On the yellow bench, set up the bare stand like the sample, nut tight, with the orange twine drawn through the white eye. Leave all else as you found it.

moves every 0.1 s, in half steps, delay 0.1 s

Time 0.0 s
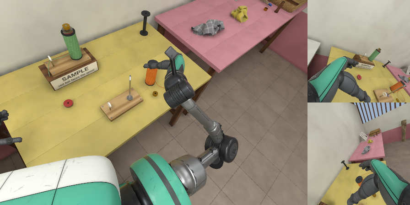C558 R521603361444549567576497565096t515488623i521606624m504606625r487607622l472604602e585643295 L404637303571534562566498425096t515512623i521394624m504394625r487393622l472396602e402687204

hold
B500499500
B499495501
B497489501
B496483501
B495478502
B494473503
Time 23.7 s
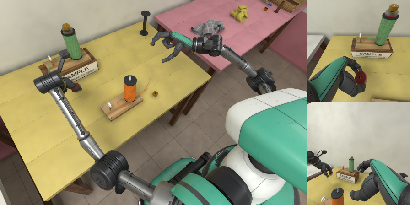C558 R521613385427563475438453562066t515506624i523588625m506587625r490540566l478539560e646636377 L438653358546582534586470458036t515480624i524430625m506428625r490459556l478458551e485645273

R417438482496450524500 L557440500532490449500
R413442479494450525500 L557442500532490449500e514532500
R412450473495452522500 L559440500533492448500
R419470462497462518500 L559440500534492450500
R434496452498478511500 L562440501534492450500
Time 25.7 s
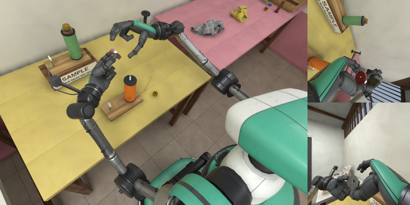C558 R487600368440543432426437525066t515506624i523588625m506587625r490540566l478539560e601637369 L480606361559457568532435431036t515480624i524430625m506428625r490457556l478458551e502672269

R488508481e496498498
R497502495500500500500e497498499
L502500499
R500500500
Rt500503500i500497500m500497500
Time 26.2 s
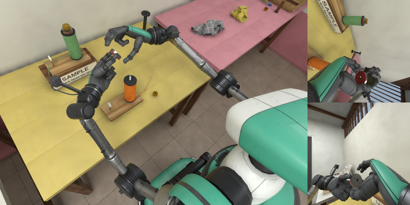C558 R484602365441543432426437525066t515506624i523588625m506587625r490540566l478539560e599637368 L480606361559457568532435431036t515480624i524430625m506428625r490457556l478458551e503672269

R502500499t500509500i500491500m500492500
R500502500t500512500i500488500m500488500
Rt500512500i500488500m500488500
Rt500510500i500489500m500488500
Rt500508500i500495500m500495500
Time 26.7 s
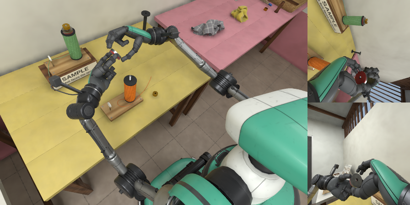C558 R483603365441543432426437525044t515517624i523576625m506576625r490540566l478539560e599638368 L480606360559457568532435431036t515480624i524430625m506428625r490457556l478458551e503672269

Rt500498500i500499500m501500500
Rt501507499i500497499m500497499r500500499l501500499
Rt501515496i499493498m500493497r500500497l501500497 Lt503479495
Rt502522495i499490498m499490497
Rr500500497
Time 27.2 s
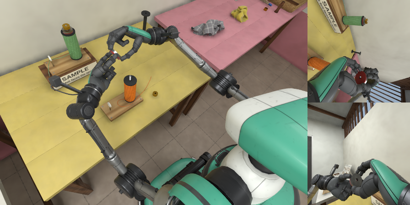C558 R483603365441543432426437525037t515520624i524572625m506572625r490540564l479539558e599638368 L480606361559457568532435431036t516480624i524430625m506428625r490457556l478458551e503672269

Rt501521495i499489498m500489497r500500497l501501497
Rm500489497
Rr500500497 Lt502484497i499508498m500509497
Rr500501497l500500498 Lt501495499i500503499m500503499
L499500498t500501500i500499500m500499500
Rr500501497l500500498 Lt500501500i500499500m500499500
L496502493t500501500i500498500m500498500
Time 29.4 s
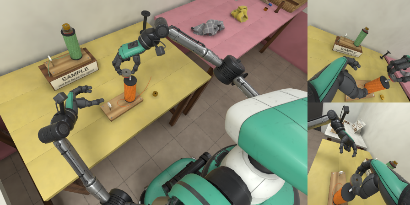C558 R492632369493599491402492484036t515520624i524571625m506571625r490543556l478542550e596616368 L461644341567546558571483432067t515495624i524413625m506413626r490460566l479461560e491669245

R509502504 L485550481489506554500
L484552482489506554500
L485550481490506551500
L488544484491506546500
L492536488492504536500
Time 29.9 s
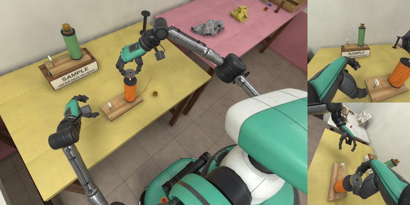C558 R495634370501600500402500483036t515520624i524571625m506571625r490543556l478542550e596614368 L456659336539578549568511428067t515495624i524413625m506413626r490460566l479461560e493670235

L496520493497502521500
hold
hold
hold
R502502499501500502500
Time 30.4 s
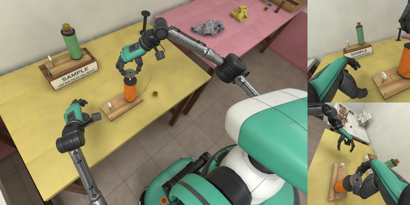C558 R495634370500600500402500482036t515520624i524571625m506571625r490543556l478542550e596614368 L454664334526585546564521426067t515495624i524413625m506413626r490460566l479461560e494671231

R503506501
R501508502
R500508500
R502508499
R502508499
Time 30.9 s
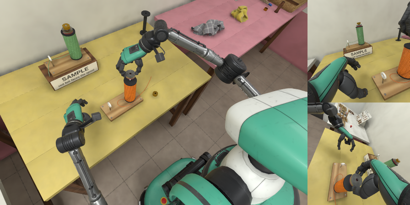C558 R495636370500600500402500482036t515520624i524571625m506571625r490543556l478542550e596615368 L454664334526585546564521426067t515495624i524413625m506413626r490460566l479461560e494671231

R500508500
R500508500
R502504499
R502500499
hold
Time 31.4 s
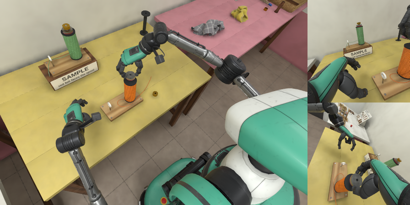C558 R495638371500600500402500483036t515520624i524571625m506572625r490543556l478542550e597617369 L454664334526585546564521426067t515495624i524413625m506413626r490460566l479461560e494671231

hold
R499514498
R499528498
R502530499
R502522499
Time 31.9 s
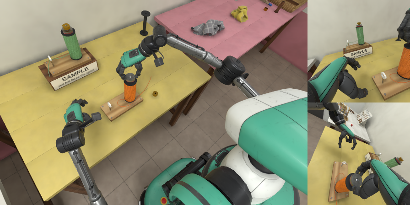C558 R495641371500600500402500483036t515520624i524571625m506571625r490543556l478542550e597618369 L454664334526585546564521426067t515495624i524413625m506413626r490460566l479461560e494671231

R502512499
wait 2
Rt501511498i499494499m500494498
R500498500t501500500i500500501m500499500
R500496500t500499500i500501500m500501500
R502490499t500499500i500502500m500502500
R507464500501502502500t500499500i500502499m500502500
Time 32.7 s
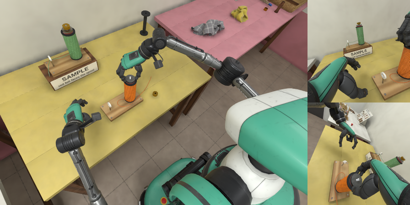C558 R495643371500600500402500482039t515518624i524572626m506573625r490543556l478542550e598620369 L454664334526585546564521426067t515495624i524413625m506413626r490460566l479461560e494671231

R518436505500510504500t500498500i500503500m500503500e515466509
R547436515500526507500t500492500i500509500m500508500r500500503l500499503
R574456524501542509500t500490500i500511500m500511500r500499503
R589496528500550512500t500492500i500509500r500498507l501498506
R587534528501550513500r500499504l501499503
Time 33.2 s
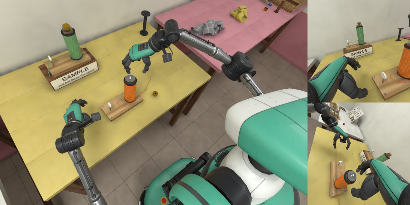C558 R504632373495600501400495500054t515512624i524581626m506581625r490542558l478541553e608615374 L454664334526585546564521426067t515495624i524413625m506413626r490460566l479461560e494671231

R573574522501542509500r500499503l501498503
R557596518500532507500r500500502l501499503e580540511
R547608515500528504500
R546608513500526504500r500500502
R544608513498526501500r500500502l500500501
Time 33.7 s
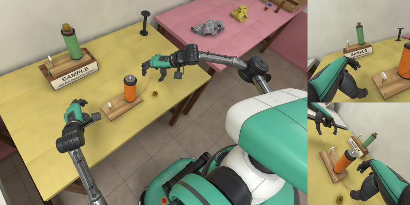C558 R521650379487599506408486536063t514508624i524585626m506585625r490541563l479539558e633625379 L454664334526585546564521426067t515495624i524413625m506413626r490460566l479461560e494671231

R538604511495524496500
R523588509490514485500e501520497
R509564506488506477500r500500501
R499532503491502482500
R500510500
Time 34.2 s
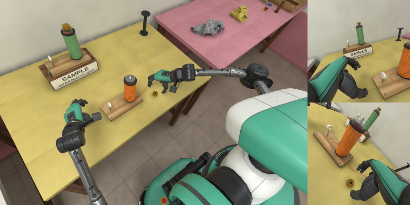C558 R530675382496600502414496551063t514508624i524585626m506585625r490541565l479539559e638633378 L454664334526585546564521426067t515495624i524413625m506413626r490460566l479461560e494671231

hold
hold
R499520503502500499500t501503500i500498500m500497500
R498540504t501505500i500495500m500495500
R498548501t500505500m500495500
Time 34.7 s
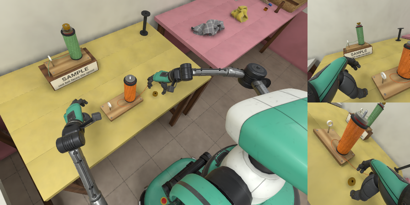C558 R530678382499600501414499551062t515508624i524585626m506585625r490540566l479539559e636634378 L454664334526585546564521426067t515495624i524413625m506413626r490460566l479461560e494671231

R500542500t500505500i500495500m500496500
R502526499i500499500m500498500
Rt501510499i499496499m500495499r500500498l500501499
Rt500501500i500499500m500499500r500499500l500500501
Rt500507499i500495499m500496499r500500499l500500499
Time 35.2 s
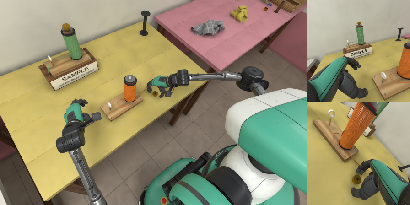C558 R529686383500600501414499551048t515516624i524579625m506579625r490541566l479539559e636637377 L454664334526585546564521426067t515495624i524413625m506413626r490460566l479461560e494671231

Rt499500500i500498500m500498500r500500501l500500501
Rt500506500i500493500m500492500
Rt500509501i500489501m500489501
Rt500510500i500489500m500489500l501500500
R500500500t500509500i500493500m500495500
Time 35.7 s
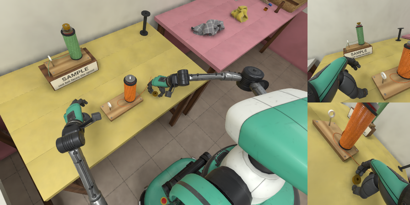C558 R529686383500600501414499551032t515523624i524571625m506570625r490540566l478539560e636637377 L454664334526585546564521426067t515495624i524413625m506413626r490460566l479461560e494671231

Rt500499500i500499500m500499500
Rt501507498i499496499m500497499r500500499l500500499
Rt501515495i499492497m500492497r500500497l500500497
R500494500t502521493i499489496m500490495
R497466499m500490496r500500497
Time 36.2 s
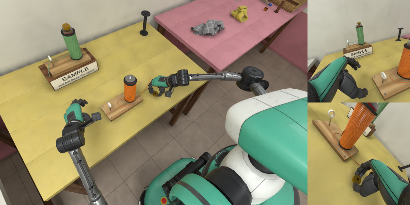C558 R529687383500600501414499551022t515528624i524565625m506565625r490540564l479539558e636637377 L454664334526585546564521426067t515495624i524413625m506413626r490460566l479461560e494671231

R496434498500496500500t502520494i498489497r500500497l501501498
R487410494502486499500l501501498e488460508
R479398492502476499500r500500497l501501498e478454507
R469394489500468500500r500501497l500500498e470456505
R464398488500464500500
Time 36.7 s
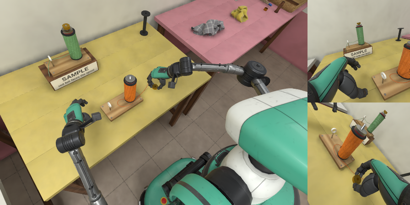C558 R526666381500600501409499541022t515528624i524565625m507565625r490540560l479540554e633630379 L454664334526585546564521426067t515495624i524413625m506413626r490460566l479461560e494671231

R461398487500462500500r500501497l500500498
R461398487500460500500
R456402483500460500500
R448410481500460500500r500501499l500501499
R430430476500464500500
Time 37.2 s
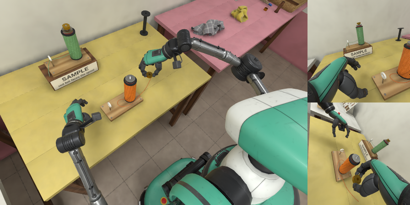C558 R515640377500600501400500506022t515528624i524565625m507565625r490541557l479540552e621620378 L454664334526585546564521426067t515495624i524413625m506413626r490460566l479461560e494671231

R417454470500468500500e405466463
R417480470500476500500e412474459
R430496476501484502500
R461504487501492502500
R486502497
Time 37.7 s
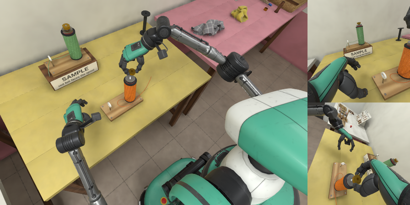C558 R496632370500600500402500482022t515528624i524565625m507565625r490542556l478541551e598613369 L454664334526585546564521426067t515495624i524413625m506413626r490460566l479461560e494671231

hold
hold
hold
hold
R503506501
R503512501498500501500
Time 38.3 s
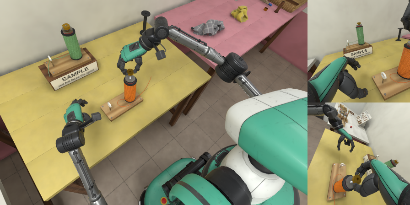C558 R495633371500600501402500482022t515528624i524565625m507565625r490542556l478541551e596613368 L454664334526585546564521426067t515495624i524413625m506413626r490460566l479461560e494671231

R503512501
R502508499
R501508497
R499508498
R498506501
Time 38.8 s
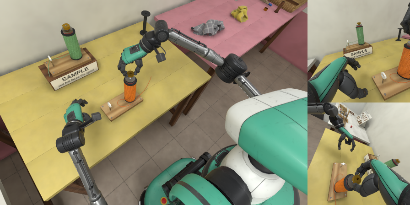C558 R495636371499600500402499482022t515528624i524565625m507564625r490542556l478541551e597615369 L454664334526585546564521426067t515495624i524413625m506413626r490460566l479461560e494671231

hold
R500502500
R501500497
hold
R503500498
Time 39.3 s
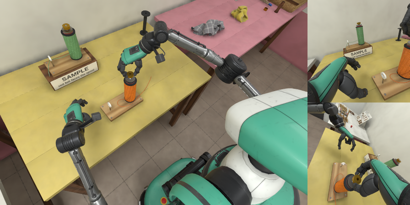C558 R495637371499600500402499482022t515528624i524565625m507564625r490542556l478541551e597616369 L454664334526585546564521426067t515495624i524413625m506413626r490460566l479461560e494671231

R504500500
R503500501
hold
R502502499
hold
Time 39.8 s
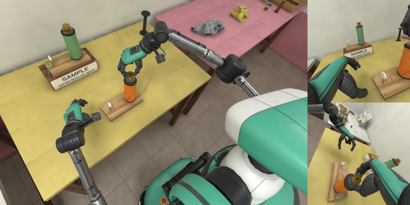C558 R495637371499600500402499482022t515528624i524565625m507565625r490542556l478541551e598616369 L454664334526585546564521426067t515495624i524413625m506413626r490460566l479461560e494671231

R500502500
hold
hold
R502502499
R502506499500504500500
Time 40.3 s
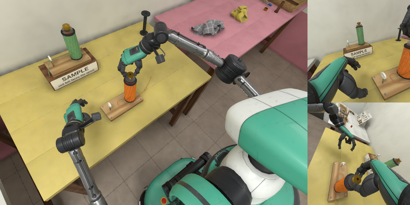C558 R495637371499600500402499482022t515528624i524565625m507565625r490542556l478541551e597616369 L454664334526585546564521426067t515495624i524413625m506413626r490460566l479461560e494671231

R502510499500520500500
R502508499500536500500
R502504499500546500500
R502500499500548500500e510482505
R502500499500548500500
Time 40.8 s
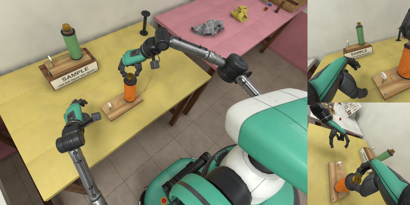C558 R495639371499600500400499508022t514528624i524565625m507565625r490542556l478541551e600616370 L454664334526585546564521426067t515495624i524413625m506413626r490460566l479461560e494671231

R502500499500544500500t504520494m499490496r499501499l500501499
R502500499500528500500
R502500499500512500500
hold
hold
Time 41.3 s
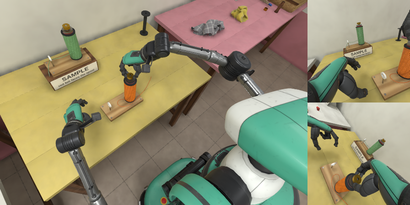C558 R495639371499600500406499534021t515529624i524565625m506565625r490543556l478542551e600613371 L454664334526585546564521426067t515495624i524413625m506413626r490460566l479461560e494671231

R501498497t503515496i499491498m500492498
R500496493500494500500t501505499i500497499m500497499
R500496481500470500500t500499500i500501500m500501500
R500498467500444500500t500499500i500501500
R510498456500430500500t501498500i500502500m500501499
R520498461500432500500t500497500i500503500m500500499
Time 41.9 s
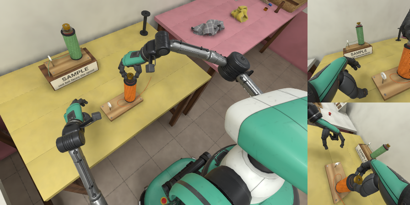C558 R495639368499600500401499514025t515528624i524566625m506569626r489543556l478542551e600615371 L454664334526585546564521426067t515495624i524413625m506413626r490460566l479461560e494671231

R537496488498458501500t500495500i500505500m500503500r500499501l500499501e525510513
R544498510498484501500m500503500r500499502l501497503
R522498517r500500505l501498505
R491500515m500501500r500499504l501499503
R477500519m500501500r501497504l500500502
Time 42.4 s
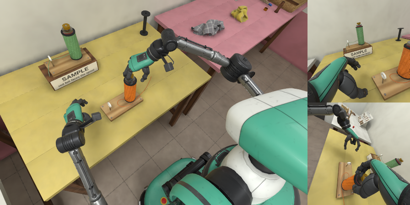C558 R502639365499600500402499482033t515523624i524571625m506571625r490542558l478540553e605618373 L454664334526585546564521426067t515495624i524413625m506413626r490460566l479461560e494671231

R481500529r500498504l500500502
R488500541r500499503
R493500549m499496500
R498500546m499493499r500501501l501500502
R504500540m500493499r500501501
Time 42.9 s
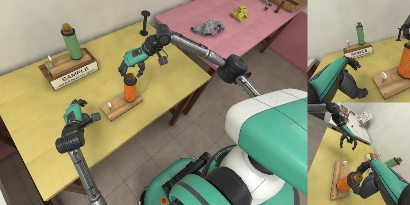C558 R497639371499600499402499481038t515523624i525575626m506576626r490540563l478540557e600617371 L454664334526585546564521426067t515495624i524413625m506413626r490460566l479461560e494671231

R515500535i498492499m500498499
R521500529i498490499m500501500
R495500515i498488498
R458498498i499489498
R437496476i500499500r500500501
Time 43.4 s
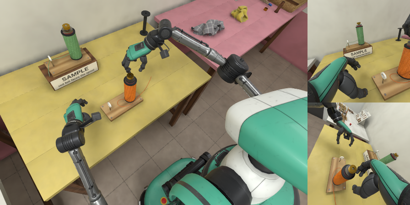C558 R499639379499600499402499482033t515522624i523570625m506571625r490541565l479540558e600618371 L454664334526585546564521426067t515495624i524413625m506413626r490460566l479461560e494671231

R442498466i501503501l500499501
R480498468i501504501
R515498476e521500518
R527498468500500500500t503500501
R517498456t506500501i500501500
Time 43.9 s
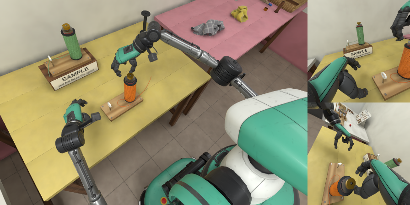C558 R490639373499600500402499482033t510523624i524571625m506571625r490540566l478539559e592615366 L454664334526585546564521426067t515495624i524413625m506413626r490460566l479461560e494671231

R493498452t508501501
R480500458t509506500
R510500467t507510499
R552500481t502508499
R572500502t498501500
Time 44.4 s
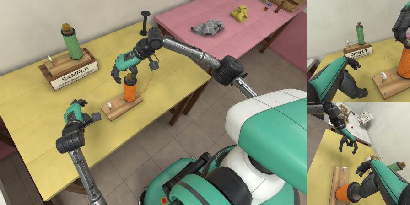C558 R491639363500600500402500482035t518522625i524571625m506571625r490540566l478539559e595616367 L454664334526585547564521426067t515495624i524413625m506413626r490460566l479461560e494671231

R562500515t497499500
R522500517t497498500
R488500515
R477500519e482490490
R482500531e486488492
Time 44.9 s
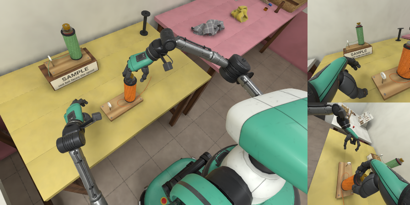C558 R501639365500600500402499481033t516522624i524571625m507570625r490540566l478539559e603619372 L454664334526585546564521426067t515495624i524413625m506413626r490460566l479461560e494671231

R489500542m499501500
R493502549
R498500546m499494499
R504500540m499494499
R517500534i498492499m500498499
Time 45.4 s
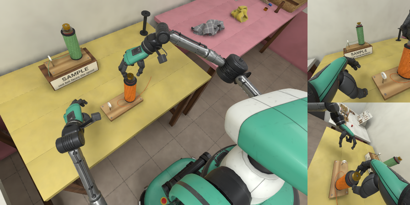C558 R497639373500600499402499481038t515522624i525578626m506573625r490540566l478539559e600617370 L454664334526585546564521426067t515495624i524413625m506413626r490460566l479461560e494671231

R521500529i498490499m501500500
R495500518i498488499m501501500
R458500498i499489499
R438498478i500499500
R442500466i501503500
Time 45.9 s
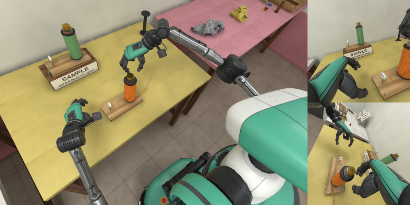C558 R496639379500600499402499482033t515522624i523568625m507571625r490540566l478539559e597616369 L455664334526585546564521426067t515495624i524413625m506413626r490460566l479461560e494671231

R480498468
R517498475
R527498468i500501500e535506525
R517498456t506500500e521502515
R493498452t508502500e499498498
